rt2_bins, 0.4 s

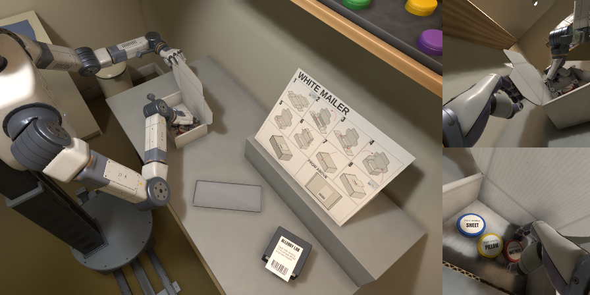R 507 -56 17, 0 1 -100, 100 -5 0, 58, tips 14 10 124, 23 84 125, 6 83 125, -9 41 59, -21 40 54. L 616 143 131, 10 -76 -64, -8 64 -77, 3, tips 15 -38 124, 23 -56 125, 7 -56 125, -10 -40 66, -22 -39 59. Base. Camera 192 -782 997, 33 46 -82, 82 -57 0

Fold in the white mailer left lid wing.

0 128 128 128 128 128 128 89 128 126 128 128 129 128 128 128 128 128 128 132 128 127 130 128 129 128 128 128 128 246 128 128 128 128 128 128 128 128 128 128 128 128 128 128 128 128 128 128
